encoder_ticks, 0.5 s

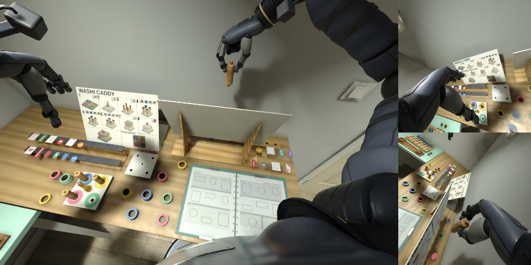R joints 96 66 -72 100 108 -77 -16, 514 -275 474, 0 1 -100, 60 80 1, 16, tips 15 32 124, 24 63 125, 6 62 125, -10 42 56, -22 42 51. L joints 103 51 -71 122 77 -98 68, 474 173 496, 0 0 -100, -100 0 0, 96, tips 15 12 123, 21 -106 124, 4 -106 125, -13 -107 122, -28 -104 102. Torso joints 844. Base. Head -20 52. Camera 121 -27 729, 58 -21 -79, -34 -94 0
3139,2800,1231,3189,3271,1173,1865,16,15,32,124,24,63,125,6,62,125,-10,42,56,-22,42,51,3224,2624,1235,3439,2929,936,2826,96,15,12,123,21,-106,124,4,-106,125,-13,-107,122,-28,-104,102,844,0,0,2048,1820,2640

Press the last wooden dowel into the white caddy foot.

3141,2796,1230,3188,3268,1169,1868,1,18,56,115,22,50,121,6,51,120,-11,42,56,-22,42,51,3223,2626,1236,3441,2929,936,2826,96,15,12,123,21,-106,124,4,-106,125,-13,-107,122,-28,-104,102,844,0,0,2228,1822,2640
